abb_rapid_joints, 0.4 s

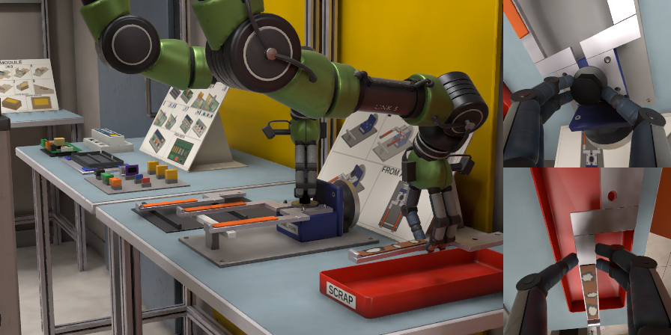R joints 6 17 65 38 -84 82, 574 -210 79, 3 -4 -100, -6 -100 4, 20, tips 0 -19 144, 12 18 146, -12 18 146. L joints -12 17 70 -26 -78 -107, 570 138 99, -13 -19 -97, 52 82 -23, 35, tips 0 27 144, 12 -25 146, -12 -24 146. Torso joints 845. Base. Camera -311 -1164 439, 50 85 -18, 86 -51 -1
T_ROB_R: MoveAbsJ [6.0,17.5,64.7,38.1,-83.9,82.0], vmax, fine, tool0;
T_ROB_R: g_MoveTo 19.8;
T_ROB_R: Set_thumb [0.0,-19.2,144.4];
T_ROB_R: Set_index [11.5,17.7,145.7];
T_ROB_R: Set_middle [-11.5,17.7,145.7];
T_ROB_L: MoveAbsJ [-11.5,17.2,69.8,-25.5,-78.2,-107.3], vmax, fine, tool0;
T_ROB_L: g_MoveTo 34.6;
T_ROB_L: Set_thumb [0.0,26.9,144.0];
T_ROB_L: Set_index [11.5,-25.2,146.3];
T_ROB_L: Set_middle [-11.5,-24.3,145.8];
Set_torso [845.0];
Set_base [0.0,0.0,0.0];

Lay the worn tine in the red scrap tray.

T_ROB_R: MoveAbsJ [5.9,19.0,57.7,38.6,-79.5,78.6], vmax, fine, tool0;
T_ROB_R: g_MoveTo 5.2;
T_ROB_R: Set_thumb [0.0,-7.1,140.2];
T_ROB_R: Set_index [11.5,6.6,141.7];
T_ROB_R: Set_middle [-11.5,5.2,141.0];
T_ROB_L: MoveAbsJ [-11.3,17.2,70.0,-25.1,-79.2,-105.9], vmax, fine, tool0;
T_ROB_L: g_MoveTo 38.0;
T_ROB_L: Set_thumb [0.0,29.2,144.1];
T_ROB_L: Set_index [11.5,-27.5,146.6];
T_ROB_L: Set_middle [-11.5,-27.1,146.0];
Set_base [-0.1,-0.1,0.0];
